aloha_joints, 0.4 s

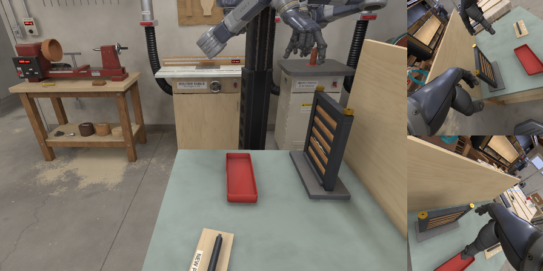R joints 35 81 -51 81 65 -90 10, 589 -172 431, 0 0 -100, 91 42 0, 96, tips 15 -12 123, 23 106 124, 6 106 125, -10 40 67, -21 39 60. L joints 4 107 -79 106 73 -103 99, 388 -55 410, 0 0 -100, -100 0 0, 42, tips 15 -18 124, 23 -75 125, 6 -75 125, -10 -40 66, -21 -39 59. Torso joints 691. Base. Camera 1282 -637 578, -87 18 -47, 22 98 -3
[0.064, 1.872, -1.384, 1.844, 1.272, -1.795, 1.721, 0.44, 0.015, -0.018, 0.124, 0.023, -0.075, 0.125, 0.006, -0.075, 0.125, -0.010, -0.040, 0.066, -0.021, -0.039, 0.059, 0.608, 1.421, -0.883, 1.419, 1.131, -1.572, 0.175, 1.00, 0.015, -0.012, 0.123, 0.023, 0.106, 0.124, 0.006, 0.106, 0.125, -0.010, 0.040, 0.067, -0.021, 0.039, 0.060, 0.691, 0.000, 0.000, 0.000]

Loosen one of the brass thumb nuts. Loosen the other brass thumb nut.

[0.067, 1.875, -1.379, 1.855, 1.276, -1.800, 1.728, 0.44, 0.015, -0.018, 0.124, 0.023, -0.075, 0.125, 0.006, -0.075, 0.125, -0.010, -0.040, 0.065, -0.021, -0.039, 0.059, 0.609, 1.422, -0.882, 1.430, 1.131, -1.577, 0.184, 1.00, 0.015, -0.012, 0.123, 0.023, 0.106, 0.124, 0.005, 0.106, 0.125, -0.010, 0.040, 0.067, -0.021, 0.039, 0.061, 0.691, 0.085, -0.067, 0.181]
